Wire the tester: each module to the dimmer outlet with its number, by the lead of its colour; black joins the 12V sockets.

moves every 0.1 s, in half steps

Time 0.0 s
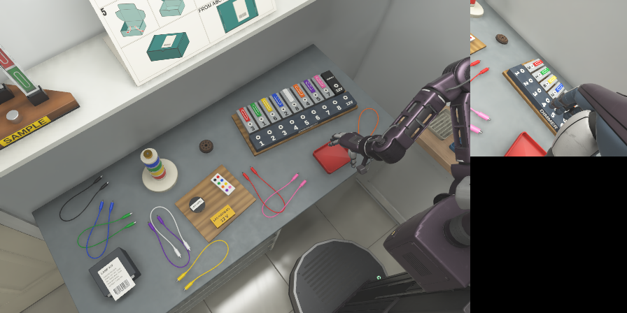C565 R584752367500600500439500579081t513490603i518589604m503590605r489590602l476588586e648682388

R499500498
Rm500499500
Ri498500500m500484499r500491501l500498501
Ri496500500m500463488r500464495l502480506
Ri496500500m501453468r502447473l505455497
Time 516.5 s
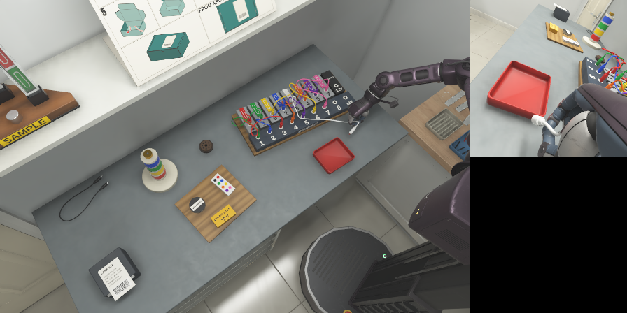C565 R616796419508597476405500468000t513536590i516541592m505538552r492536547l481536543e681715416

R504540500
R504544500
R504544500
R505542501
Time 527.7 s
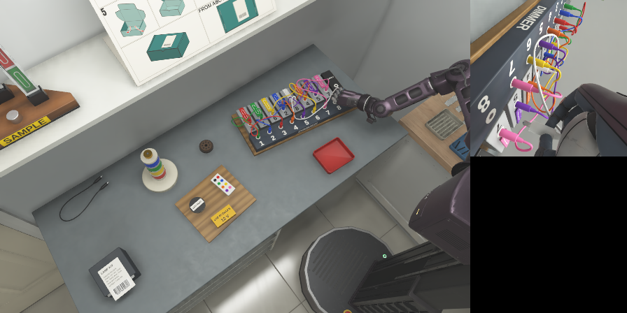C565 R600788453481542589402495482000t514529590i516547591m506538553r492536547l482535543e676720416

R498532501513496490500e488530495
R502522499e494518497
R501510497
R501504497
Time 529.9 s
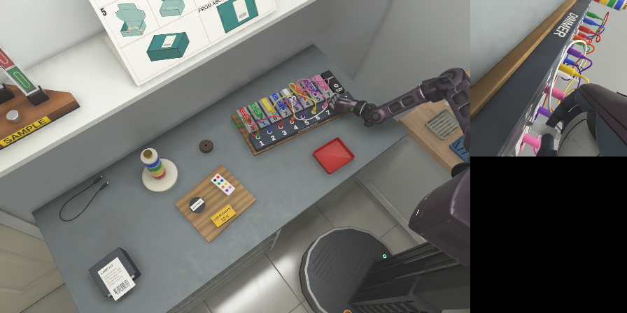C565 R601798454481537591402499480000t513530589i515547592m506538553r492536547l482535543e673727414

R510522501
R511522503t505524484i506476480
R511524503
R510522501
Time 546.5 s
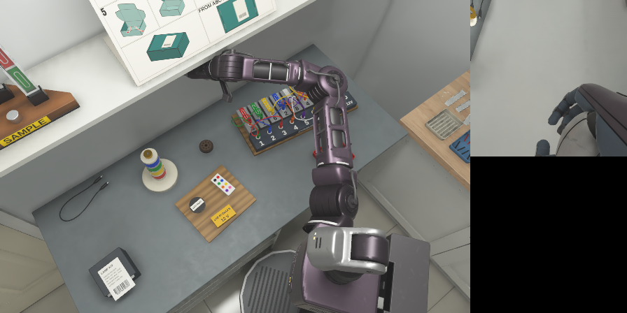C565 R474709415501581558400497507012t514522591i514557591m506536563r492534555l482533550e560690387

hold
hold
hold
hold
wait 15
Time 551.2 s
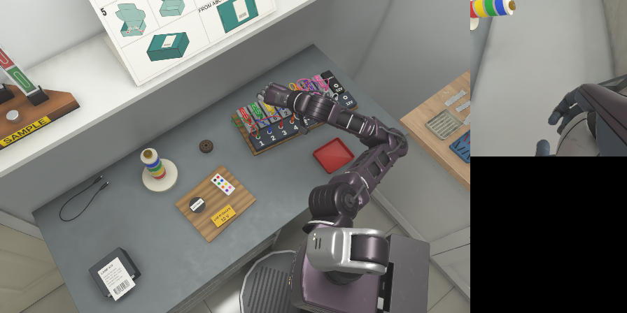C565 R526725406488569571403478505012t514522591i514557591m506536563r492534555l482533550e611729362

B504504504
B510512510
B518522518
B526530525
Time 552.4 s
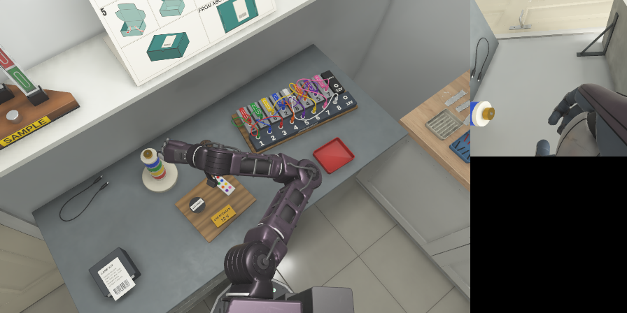C565 R449725356471569566404478480012t514522591i514557591m506536563r492534555l482533550e542729335

B537545537
B533539532
B526531526
B519522519
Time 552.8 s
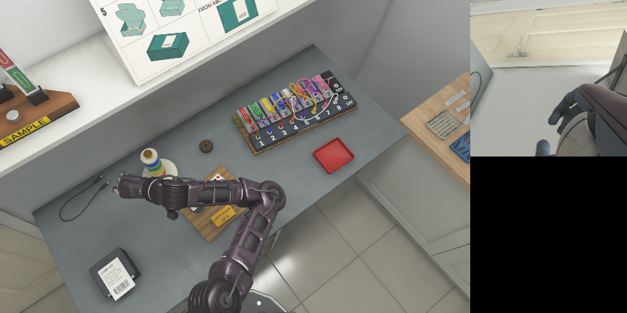C565 R423725332465569563407479471012t514522591i514557591m506536563r492534555l482533550e519729320

B512513512
hold
hold
hold
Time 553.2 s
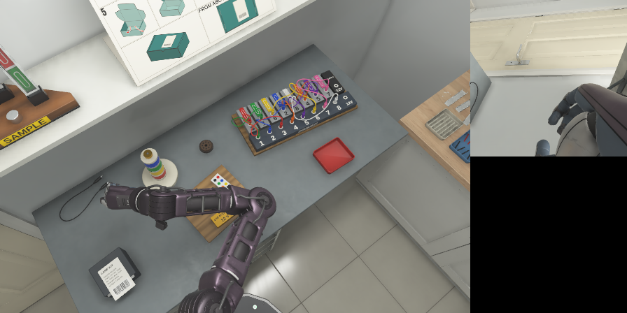C565 R418725327463569562407478470012t514522591i514557591m506536563r492534555l482533550e514729317

hold
hold
hold
hold
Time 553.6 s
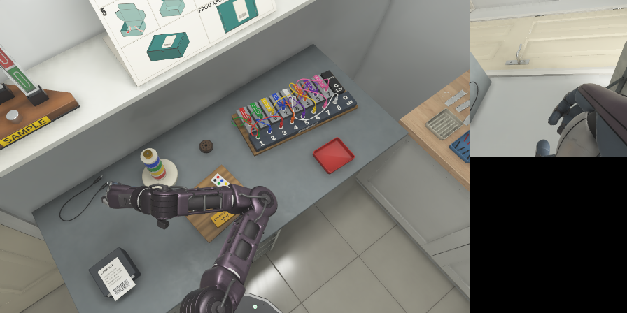C565 R418725327463569562407478470012t514522591i514557591m506536563r492534555l482533550e514729317

hold
hold
R498502497
R498510497e500512500
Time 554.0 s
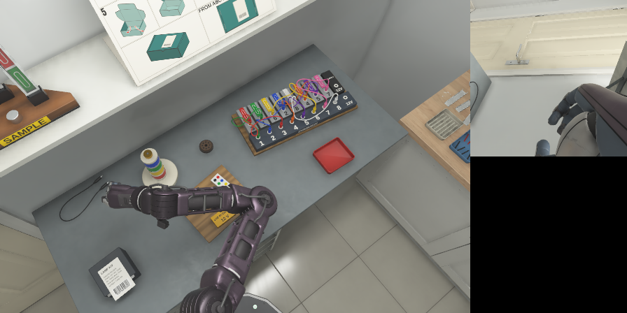C565 R418725328463569562407478470012t514522591i514557591m506536563r492534555l482533550e514729317

R498522497e500524500
R499534498e500536500
R499544498e502544499
R498554497e503550498
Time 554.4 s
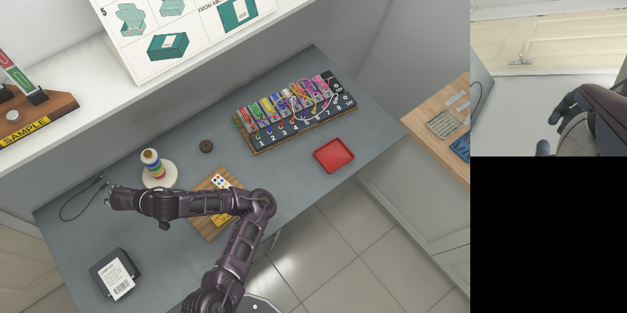C565 R418731328463569562407478470012t514522591i514557591m506536563r492534555l482533550e514735317

R498560497e505552497
R498558497e503552498
R499552498e502552499
R499550498e502552499
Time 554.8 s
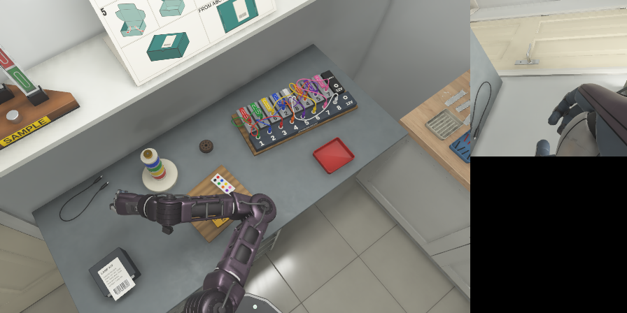C565 R418742327463569562407478469012t514522591i514557591m506536563r492534555l482533550e514745317

R498548497e500550500
R498548497e500548500
R498548497e500548500
R499546498e500548500
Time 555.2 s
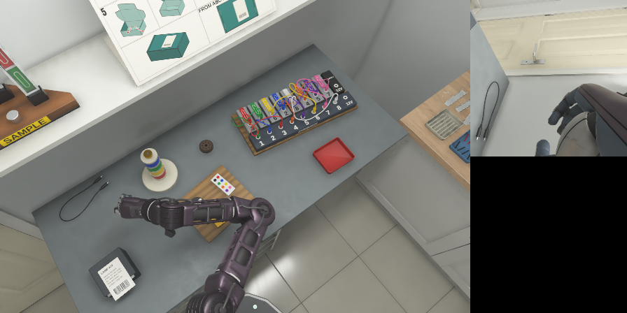C565 R418751327463569562407478470012t514522591i514557591m506536563r492534555l482533550e514754317

R499546498e500548500
R499548498e502550499
R498546497e500548500
R498546497e500546500
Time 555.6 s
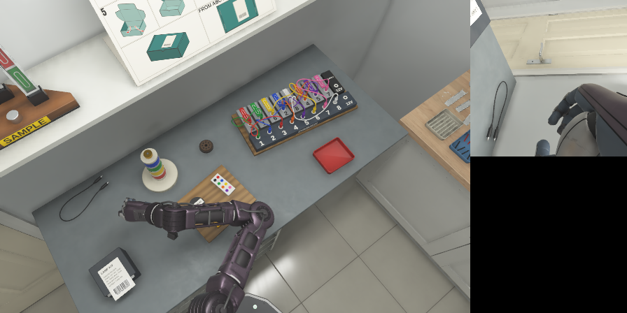C565 R418760328463569562407478470012t514522591i514557591m506536563r492534555l482533550e515763317

R498546497e500546500
R499546498e502546499
R499544498e500546500
R499544498e500546500
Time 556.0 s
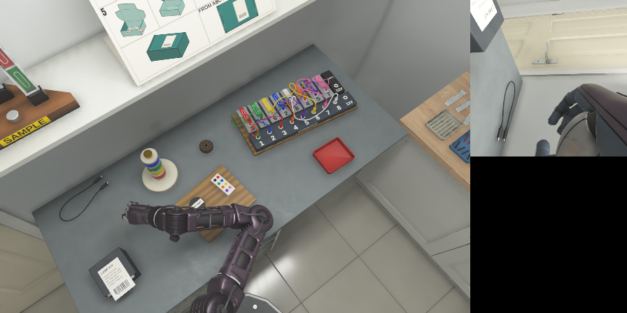C565 R418769328463569562407478470012t514522591i514557591m506536563r492534555l482533550e515772317

R498544497e500546500
R498544497e500544500
R498544497e500544500
R499538498e498544501
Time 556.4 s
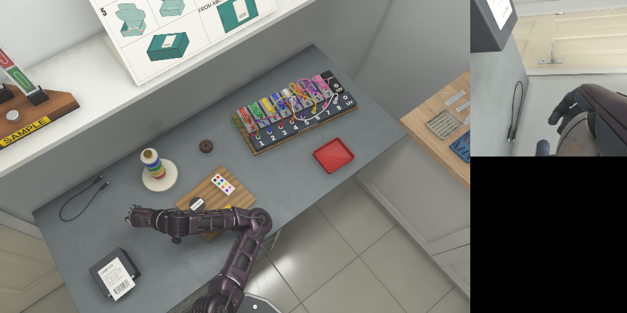C565 R418776327463569562407478470012t514522591i514557591m506536563r492534555l482533550e514780317

R499528498e495540503
R499516498e495526503
hold
hold
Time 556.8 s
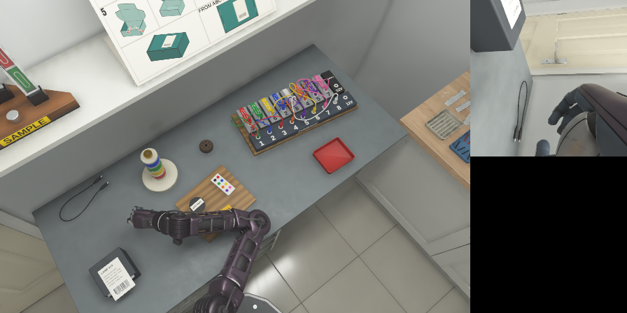C565 R418781328463569562407478470012t514522591i514557591m506536563r492534555l482533550e514786317

hold
R483500491500502500500
R464500482499502498500
R428500468496506498500
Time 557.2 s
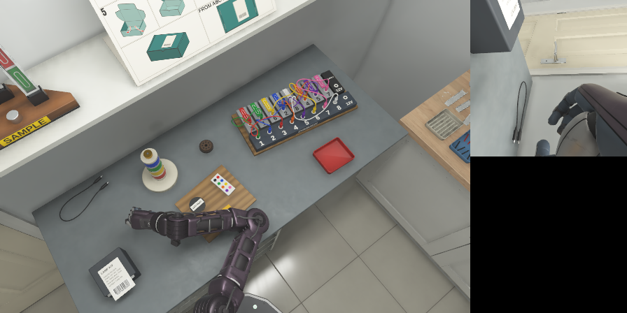C565 R416781326464569562407478470012t514522591i514557591m506536563r492534555l482533550e511784319

R399500457494508497500e388448547
R375498448494510497500e361426547
R366496444493510495500e348410533
R366496444493512495500e347400515
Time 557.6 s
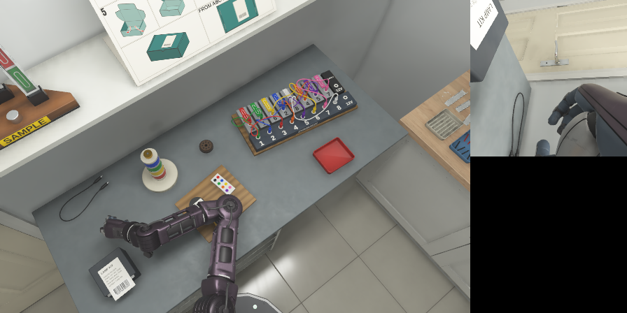C565 R395781318469573561405480477012t514522591i514557591m506536563r492534555l482533550e487771327

R372496452491514496500
R398496483485520495500
R430496522479528492500
R463498572470538492500
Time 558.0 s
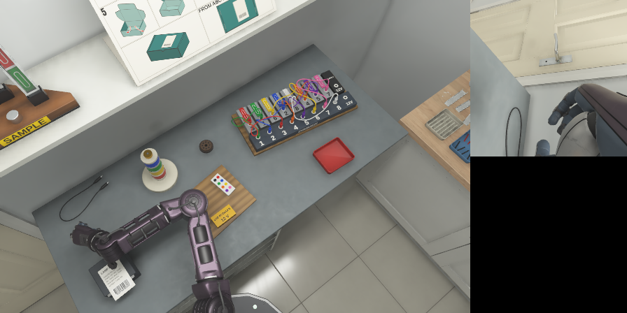C565 R375781315480579558402482491012t514522591i514557591m506536563r492534555l482533550e465756326

R488502607465542492500
R503508632464544493500
R512514639466544497500
R519524644467544499500
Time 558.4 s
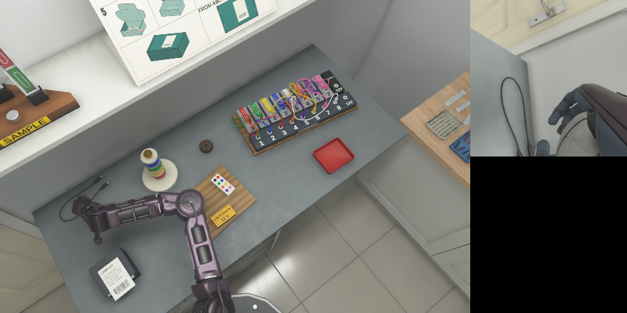C565 R375783337499591541403489522012t514522591i514557591m506536563r492534555l482533550e464755325

R522534637467542503500
R518546631466544506500
R507560614467544508500
R491572588468544509500e445488481
